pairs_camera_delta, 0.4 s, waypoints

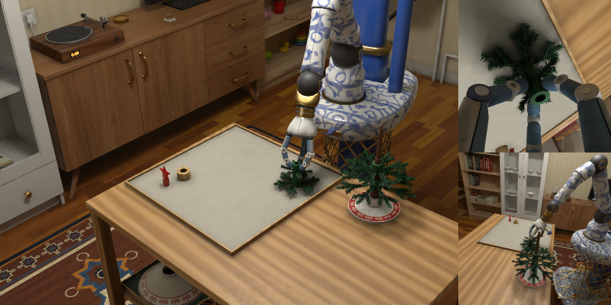R 209 37 1879, -13 98 16, -41 10 -91, 23, tips 0 -18 145, 18 9 146, -18 9 146. Base. Camera 1123, -5 -85 -53

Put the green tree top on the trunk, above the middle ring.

position x=+0 y=-12 z=-7 grip=-15 thumb thumb_x=+0 thumb_y=+10 thumb_z=-5 index index_x=-17 index_y=-8 index_z=-8 middle middle_x=+18 middle_y=-9 middle_z=-9 | base forward=+0 left=+0 turn_left=+0.0
